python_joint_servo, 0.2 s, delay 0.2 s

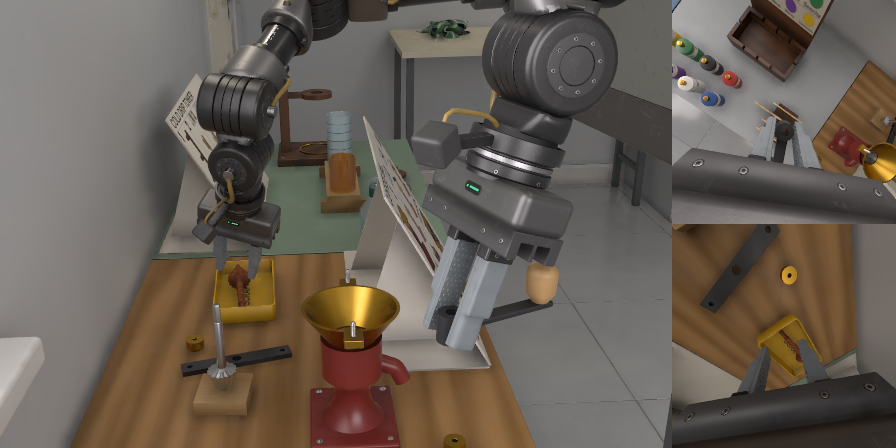R joints 89 17 -121 76 -76 -7 -91, 582 -295 115, 5 -36 -93, 88 -43 22, 40. L joints 124 40 -124 133 -68 -9 9, 477 296 317, 35 7 -94, 19 -98 0, 23. Torso joints 776. Base. Camera 683 793 618, -21 -90 -38, -97 24 -3
right.servo_j([1.553, 0.301, -2.119, 1.320, -1.324, -0.117, -1.594])
right.gripper.move(0.040)
left.servo_j([2.164, 0.706, -2.166, 2.327, -1.190, -0.157, 0.152])
left.gripper.move(0.023)
torso.move(0.776)
base.move(0.000, 0.000, 0.000)

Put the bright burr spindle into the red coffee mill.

right.servo_j([1.598, 0.334, -1.942, 1.515, -1.189, -0.219, -0.943])
left.servo_j([2.173, 0.706, -2.163, 2.327, -1.193, -0.146, 0.153])
left.gripper.move(0.000)
torso.move(0.773)
